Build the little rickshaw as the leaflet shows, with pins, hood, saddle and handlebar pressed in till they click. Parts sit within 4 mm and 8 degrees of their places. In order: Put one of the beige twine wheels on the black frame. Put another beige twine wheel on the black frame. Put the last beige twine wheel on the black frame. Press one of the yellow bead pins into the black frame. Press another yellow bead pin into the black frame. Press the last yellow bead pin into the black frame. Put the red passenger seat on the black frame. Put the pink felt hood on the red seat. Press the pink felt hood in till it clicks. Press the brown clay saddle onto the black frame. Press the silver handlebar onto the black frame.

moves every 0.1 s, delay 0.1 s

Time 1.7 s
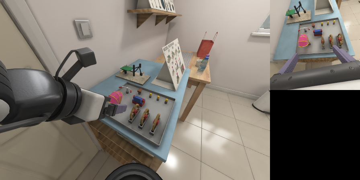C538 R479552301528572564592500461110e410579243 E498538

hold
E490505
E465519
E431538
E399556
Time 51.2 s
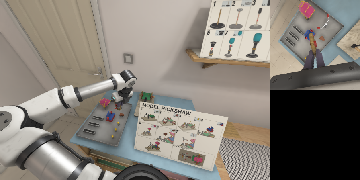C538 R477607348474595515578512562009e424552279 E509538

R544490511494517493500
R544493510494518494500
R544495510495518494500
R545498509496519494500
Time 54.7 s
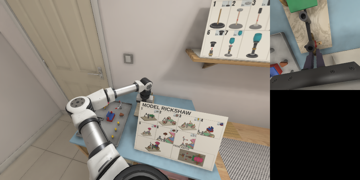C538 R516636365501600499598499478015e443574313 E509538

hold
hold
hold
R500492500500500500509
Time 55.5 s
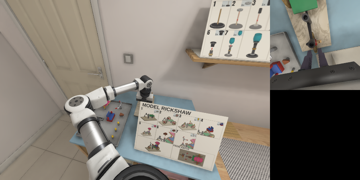C538 R516631365501600499597499477023e443572313 E509538

R478496491502514494500e475511476
R476501491502517493500e474516473
R476503492502518493500e476518473
R477505492501518493500e479517474
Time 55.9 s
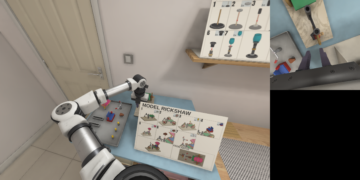C538 R508628361508600501592493461029e434574304 E509538

R477504491501517492500
R477506490502517492500
R477504490503518492500
R478504489503518493500
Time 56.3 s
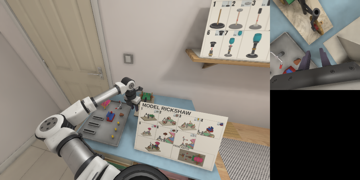C538 R498630358519598500578485439029e426582293 E509538

R479503488503518493500
R480504486503518493500
R480503485503518493500
R481502484503518494500
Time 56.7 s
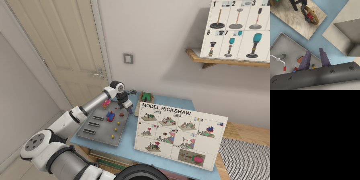C538 R490631353530595499557481420029e420589281 E509538

R481502484503518494500
R482502483504518494500
R481502482504518493500
R482501481504518494500
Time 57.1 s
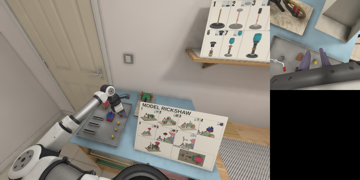C538 R482632346538592495533482407029e418594271 E509538

R482502482504518494500
R482502482504518494500
R481502482503518494500
R480502482503518494500
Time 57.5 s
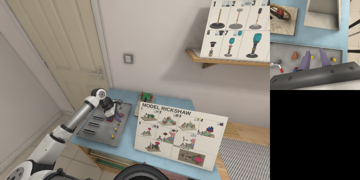C538 R475633338545589490506486401029e416599262 E509538

R480502482504519494500e497496484
R481503483504519494500e495487484
R480503483503518494500e495483486
R479504483503518494500e496486487
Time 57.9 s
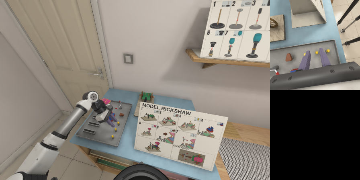C538 R467634330549585483479493403029e415599255 E509538

R480505483503517495500e497485490
R484508484502513496500e498491490
R488509487501508497500e498490491
R494506493
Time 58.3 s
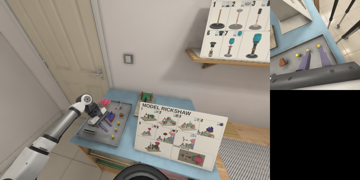C538 R459636323551582475457499410029e414594250 E509538

R498502498500501500500
hold
hold
R504506498
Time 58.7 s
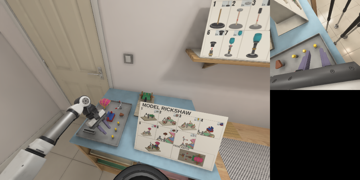C538 R457637322551582474454500411029e414592249 E509538

R508512496500501500500
R512519493499501500500
R515523492
R513520493
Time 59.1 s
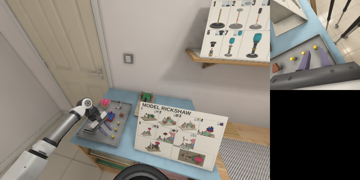C538 R460642320551582473453500412029e414594248 E509538

R509514495
hold
R501502499
R500500500
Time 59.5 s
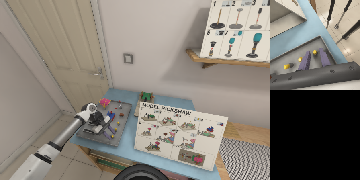C538 R464648318551581472453499412029e415598247 E509538

R500500500500500500471
hold
hold
hold
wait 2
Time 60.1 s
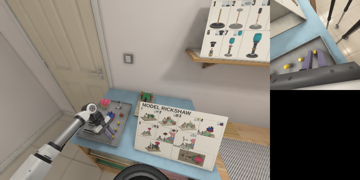C538 R464648318551581472453499412012e415598247 E509538

hold
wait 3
R500492500
R501484502
R505477510
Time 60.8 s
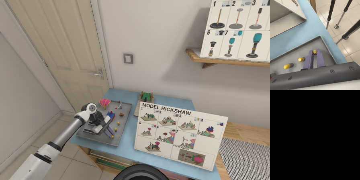C538 R464647318551581472453499412011e415597247 E509538

R509476521500498500500
R515479536500496500500
R520484547500493499500
R523488552500493500500
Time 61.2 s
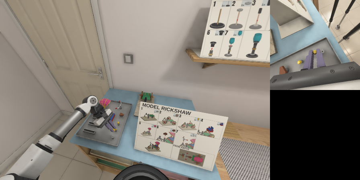C538 R467638326552582474456499410011e414593255 E509538

R523490553500492500500
R524492553500492500500
R524493554501492500500
R524495554501492500500
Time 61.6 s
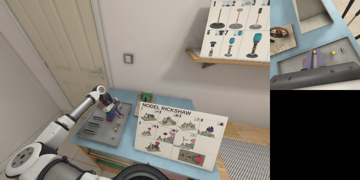C538 R477633348554581478465498406011e418591275 E509538

R523496554501492500500
R524496554501492500500
R524497554501492500500
R524498554500492500500
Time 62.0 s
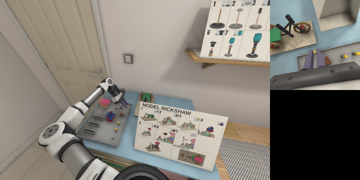C538 R486631370556581484475498403011e427589294 E509538

R524499553500492500500
R525499553501492500500
R525500553501492501500
R525501552501492501500
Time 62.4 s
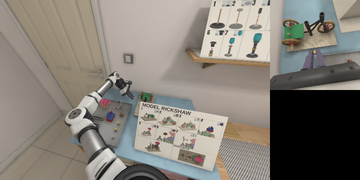C538 R496630392558581490486498401011e441587311 E509538

R525503548501493500500
R521505535501495500500
R515505521
R506503510
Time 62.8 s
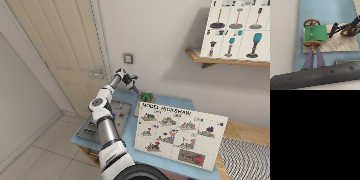C538 R506631411559581495495498400011e460585325 E509538

R501502503
R499501500
hold
R500500500
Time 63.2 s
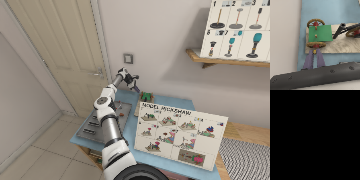C538 R508632414558581496496499400011e463585327 E509538

R504501499
R507501498
R507504498500500501500
R505506499
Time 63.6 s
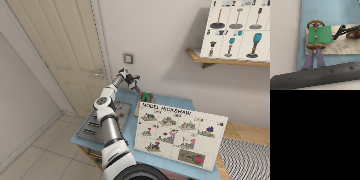C538 R510633413558581496496499400011e463586327 E509538

R503507499
R501507499
R500508500
R500511500
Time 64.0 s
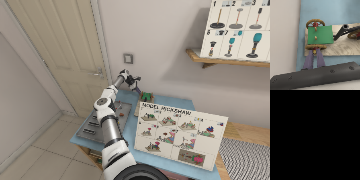C538 R511635413558582496496499400011e462587327 E509538

R500513500
R500512500
hold
hold
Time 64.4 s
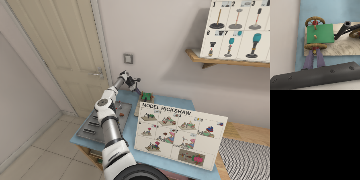C538 R511638413558581497496499400011e463589327 E509538

R500502500
R500500500
R500499500
hold
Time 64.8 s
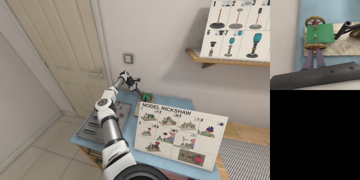C538 R511638413557582496496499400011e463588326 E509538

hold
hold
hold
R500498500
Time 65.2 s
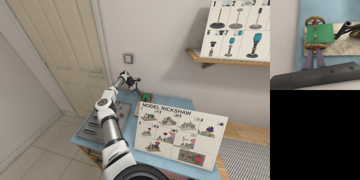C538 R511638413557582496496498400011e463588327 E509538

hold
hold
R500498500500500500510
R500498500500500500508
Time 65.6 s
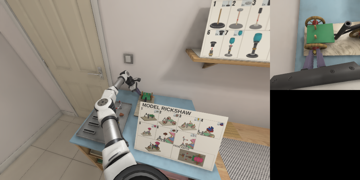C538 R511638413557582496496498400011e463588327 E509538

hold
hold
hold
hold
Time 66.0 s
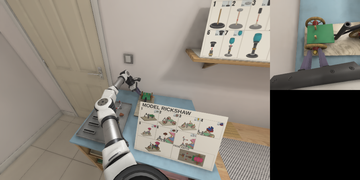C538 R511637413557582496496498400019e463588327 E509538

hold
hold
hold
hold
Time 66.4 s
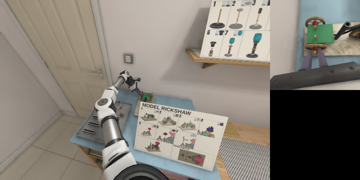C538 R511637413557582496496498400019e463588327 E509538

hold
R500501500
R500502500
hold
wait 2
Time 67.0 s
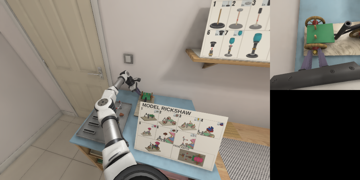C538 R511638413557582496496498400019e463588327 E509538

R495493500500500500510
R491487500
R487485496500499500500
R485487489499497500500
R483490480499492501500e461492476
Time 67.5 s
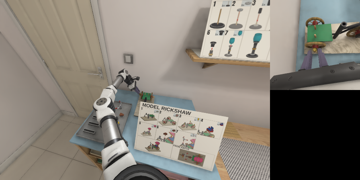C538 R508634413557582496496498400026e461586326 E509538

R481493472499486502500e450494466
R481496468499482502500e449497460
R482498467498481501500e455497459
R482499467498482501500e461491460
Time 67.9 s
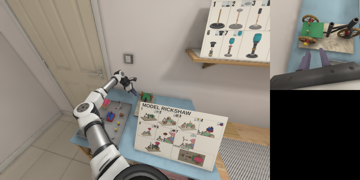C538 R501631402555583506514497401029e443585313 E509538

R482499467498482502500
R483499466498482502500
R483499467499481502500
R482501466498481502500
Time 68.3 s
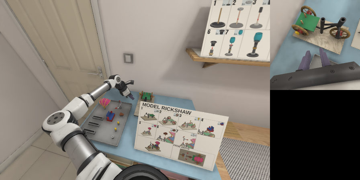C538 R494630388549585518540496408029e428579296 E509538

R482501466498482502500
R483501467498482501500
R483501466498482501500e486487462
R482502466498482502500e488483461
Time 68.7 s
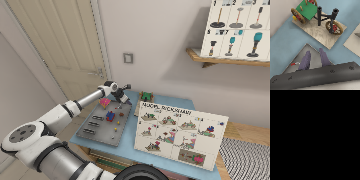C538 R486630374541587528563495423029e420572279 E509538

R482502466499482502500e491480461
R482503466499481502500e494479462
R483502466498481502500e496482464
R483503466498482502500
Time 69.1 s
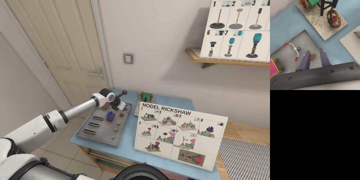C538 R479632360529588536582496443029e416565263 E509538

R482504465498482502500
R482505465498482502500
R483506466498483502500
R487508474499488502500
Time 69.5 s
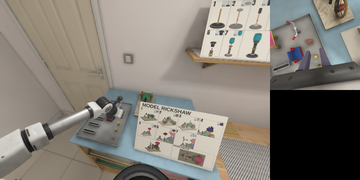C538 R472633345516590540594498466029e415559248 E509538

R491509483499494501500
R496506492
hold
R500500500
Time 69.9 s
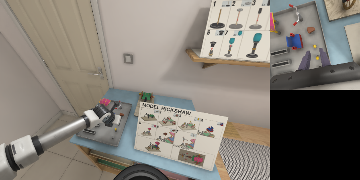C538 R468636337510591540597499477029e416558241 E509538

hold
R500501501
R500507503
R501514506500499500500
R502522510
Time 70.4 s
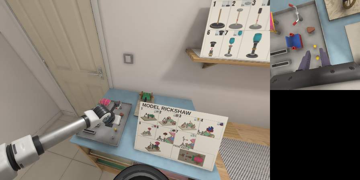C538 R468637338510591540597499477029e416558241 E509538

R503526513
R502523511
R501516507
R500508503
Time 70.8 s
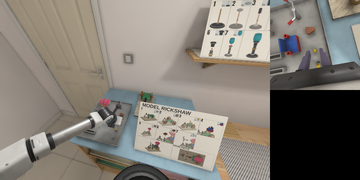C538 R469647342510591540598499478029e414565248 E509538

hold
hold
R500499500500500500471
hold
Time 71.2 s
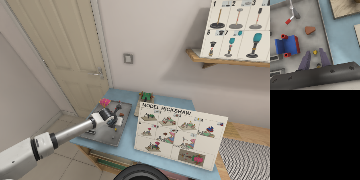C538 R469649343510591540598499478029e414567250 E509538

hold
hold
hold
hold
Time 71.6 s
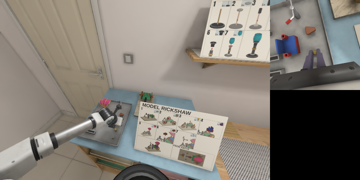C538 R469648343510591540598499478011e414566250 E509538

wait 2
R500493500
R501483501500499500500
R502470503500497500500
R505461508500494500500
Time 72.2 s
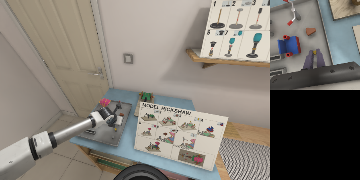C538 R469645343510591540598499478011e414564249 E509538

R512457516500489500500
R520459524500484500500
R527465530500483500500
R531471533500483500500e514492556
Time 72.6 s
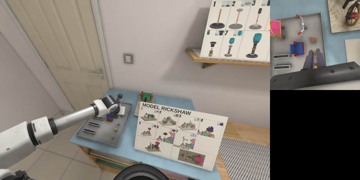C538 R474629349504591541600499493011e417555257 E509538

R535478535500482500500e517499561
R537483535500482500500e524496562
R539487534500482500500e528503562
R540490532500481500500e532505560
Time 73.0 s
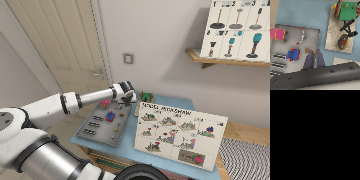C538 R487619363493591540598499519011e425551281 E509538

R540494529500481500500
R539497527501481500500
R539500524501481500500
R539501523500481500500
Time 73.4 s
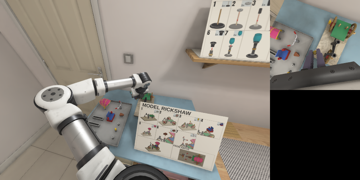C538 R503616376482591536590500545011e440552304 E509538

R539503523500481500500
R539505523500481500500
R539508523500482500500
R538510524500482500500
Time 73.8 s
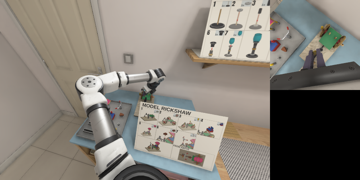C538 R519617386472592529574500568011e460553321 E509538

R538512525500481500500
R538514526501481500500e559513521
R536518527501483500500e558516516
R531520526501486500500
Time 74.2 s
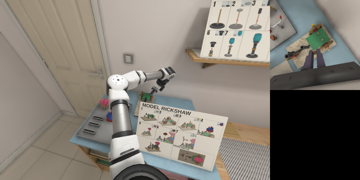C538 R535622396465592520553501585011e484558332 E509538

R521521519500491500500
R510517511500496500500
R503509505
hold
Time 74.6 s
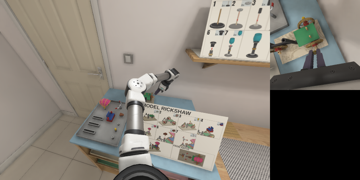C538 R545630404462591515540502592011e501566335 E509538

R500500501501500500500
hold
hold
R495501502
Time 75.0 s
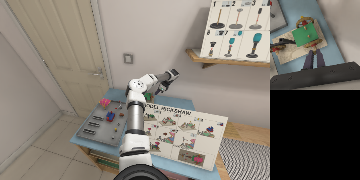C538 R545631405462591515539501592011e501566335 E509538

R492503503
R491507503501499500500
R494510502501499501500
R497510501
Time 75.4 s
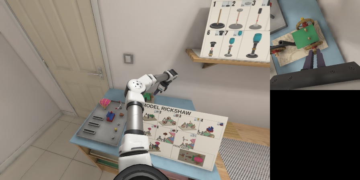C538 R542632406462591516539500592011e500567336 E509538

R500509501
R500509500
R500511500
R500513500
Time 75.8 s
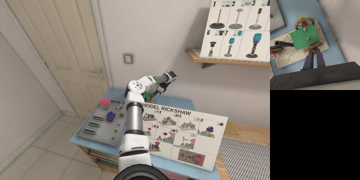C538 R542636406461591516539500592011e500569336 E509538

R500512500
R500511500
R500507501
R500503500
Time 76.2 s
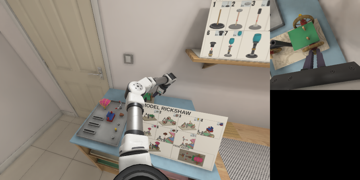C538 R542639406461591516539500592011e500570336 E509538

R500500500
R500499500
hold
hold
